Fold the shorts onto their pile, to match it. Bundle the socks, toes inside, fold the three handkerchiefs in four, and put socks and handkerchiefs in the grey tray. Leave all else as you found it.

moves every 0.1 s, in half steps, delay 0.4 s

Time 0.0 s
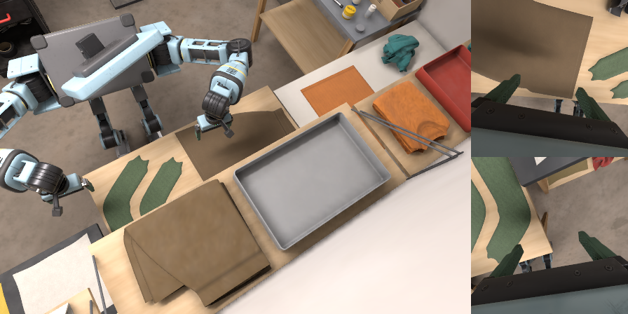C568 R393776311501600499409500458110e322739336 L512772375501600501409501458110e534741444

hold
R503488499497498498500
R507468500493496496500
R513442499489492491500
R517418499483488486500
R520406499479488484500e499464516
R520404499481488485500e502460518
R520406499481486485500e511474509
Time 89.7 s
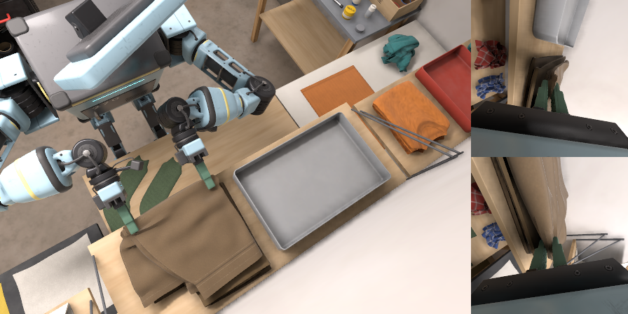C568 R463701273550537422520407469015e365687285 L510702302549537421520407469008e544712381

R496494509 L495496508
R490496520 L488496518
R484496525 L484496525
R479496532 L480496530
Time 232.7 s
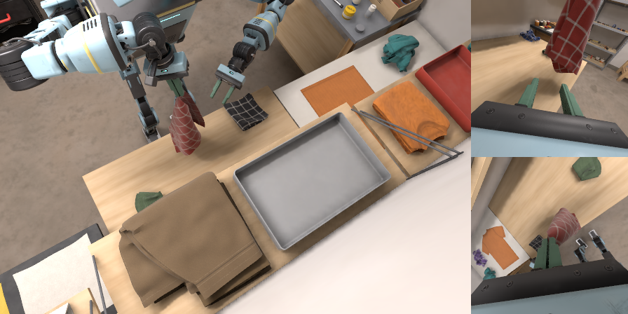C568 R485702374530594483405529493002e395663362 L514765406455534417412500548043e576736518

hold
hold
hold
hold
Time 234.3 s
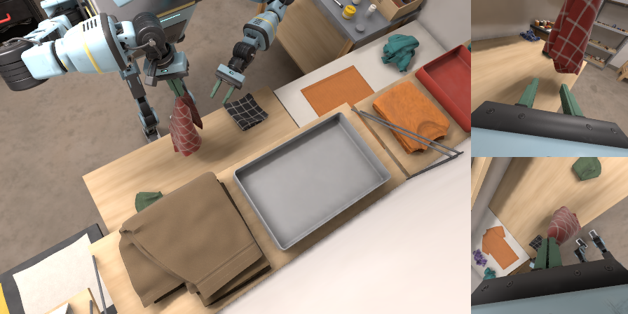C568 R485702374530594483405529493002e395663362 L514765406455534417412500548043e576736518

hold
hold
hold
hold
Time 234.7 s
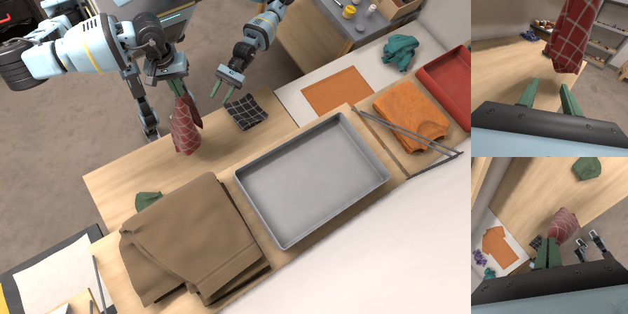C568 R485702374530594483405529493002e395663362 L514765406455534417412500548043e576736518

hold
hold
hold
hold
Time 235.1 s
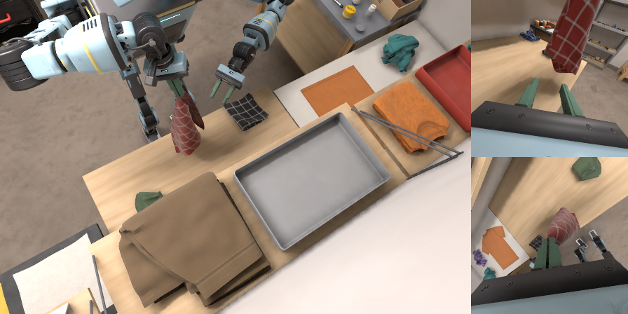C568 R485702374530594483405529493002e395663362 L514765406455534417412500548043e576736518

hold
hold
hold
hold
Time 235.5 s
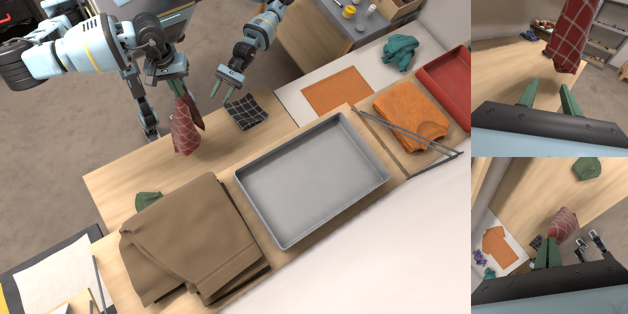C568 R485702374530594483405529493002e395663362 L514765406455534417412500548043e576736518

hold
hold
hold
hold
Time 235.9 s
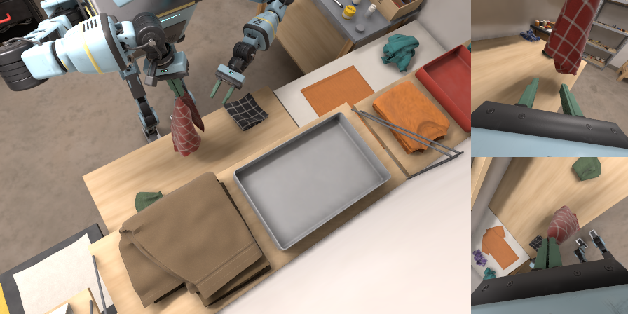C568 R485702374530594483405529493002e395663362 L514765406455534417412500548043e576736518

hold
hold
hold
hold
